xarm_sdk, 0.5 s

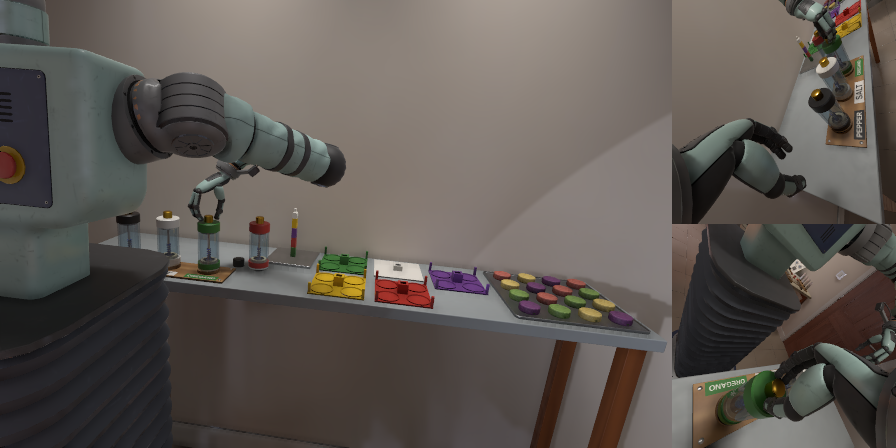R 383 -109 1006, 0 -1 -100, -59 80 -1, 27, tips 12 19 105, 20 59 105, 6 59 106. L 369 262 1046, 0 0 -100, -77 64 0, 33, tips 13 -17 104, 20 -62 105, 6 -62 105. Base. Camera -517 -514 1244, 97 8 -24, 11 -99 8
right.set_servo_cartesian([382.8, -108.7, 1005.6, -179.6, -0.1, -143.6])
right.set_gripper_position(286)
right.move_thumb(12.2, 19.3, 104.5)
right.move_index(20.0, 58.7, 105.1)
right.move_middle(5.7, 59.4, 105.6)
left.set_servo_cartesian([369.4, 262.1, 1046.2, 179.8, -0.2, -129.8])
left.set_gripper_position(343)
left.move_thumb(13.1, -16.7, 104.5)
left.move_index(20.0, -61.8, 105.5)
left.move_middle(5.8, -61.9, 105.0)
base.move(0.0, 0.0, 0.0)

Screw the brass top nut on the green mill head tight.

right.set_servo_cartesian([382.8, -109.8, 1005.1, -179.6, -0.2, -143.6])
right.set_gripper_position(191)
right.move_thumb(12.2, 25.3, 104.5)
right.move_index(20.0, 54.7, 105.1)
right.move_middle(5.7, 53.4, 105.6)
left.set_servo_cartesian([368.8, 261.5, 1046.6, 179.8, -0.2, -129.8])
left.set_gripper_position(341)
left.move_thumb(13.2, -16.2, 104.5)
left.move_index(20.3, -61.9, 105.5)
left.move_middle(5.8, -62.5, 105.4)
